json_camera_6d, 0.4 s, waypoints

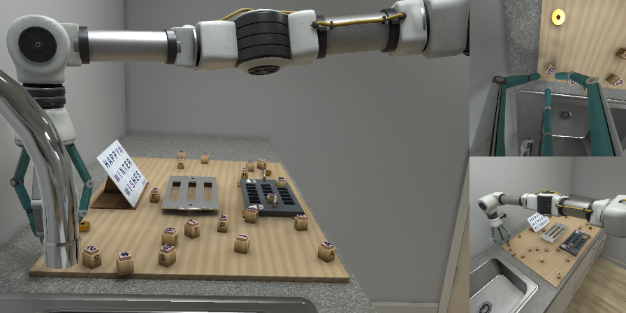R -292 122 647, -5 97 24, 94 13 -32, 37, tips 0 -25 200, 21 12 200, -21 13 200. Base. Camera 360, 5 -97 -25
{"arm": {"position": [-0.292, 0.122, 0.647], "rotation": [0.346, -0.212, 0.914, 0.937, 0.135, -0.323], "gripper": 0.037, "thumb": [0.000, -0.025, 0.200], "index": [0.021, 0.012, 0.200], "middle": [-0.021, 0.013, 0.200]}, "base": [0.000, 0.000, 0.000]}

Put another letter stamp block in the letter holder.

{"arm": {"position": [-0.289, 0.117, 0.667], "rotation": [0.390, -0.207, 0.897, 0.919, 0.141, -0.367], "gripper": 0.037, "thumb": [0.000, -0.025, 0.200], "index": [0.021, 0.012, 0.200], "middle": [-0.021, 0.013, 0.199]}, "base": [0.000, 0.000, 0.000]}
